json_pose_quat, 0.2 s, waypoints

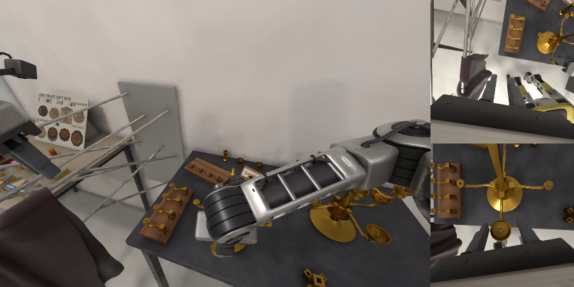R 345 -14 154, 35 -1 -94, -4 -100 0, 59. L 335 300 370, 19 -7 -98, -34 -94 0, 24. Base. Head 1 33. Camera 129 3 557, 84 2 -54, 2 -100 0
{"right": {"position": [0.345, -0.014, 0.154], "rotation": [0.001, 0.984, -0.019, 0.178], "gripper": 0.059}, "left": {"position": [0.335, 0.300, 0.370], "rotation": [0.017, 0.980, -0.169, 0.100], "gripper": 0.024}, "base": [0.000, 0.000, 0.000], "head": [0.025, 0.572]}

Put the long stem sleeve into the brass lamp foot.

{"right": {"position": [0.375, -0.047, 0.167], "rotation": [-0.003, 0.979, -0.002, 0.204]}, "left": {"position": [0.335, 0.300, 0.371]}, "head": [0.022, 0.572]}
